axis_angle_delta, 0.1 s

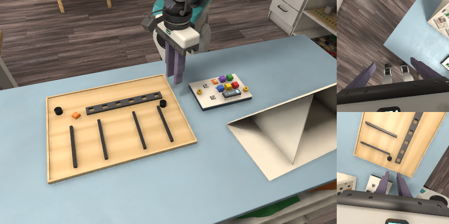R 146 -533 86, 0 1 -100, -84 54 0, 28. L 441 0 234, 0 0 -100, 0 -100 0, 128. Base. Camera 342 -1037 552, -25 60 -76, 91 41 3

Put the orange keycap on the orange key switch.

right position: -3.8 -3.6 -0.1; rotation: -0.15 0.04 0.99 4.1
left position: 0.0 0.0 0.0; rotation: 0.94 0.33 0.04 0.1
base: 0.0 0.0 0.0
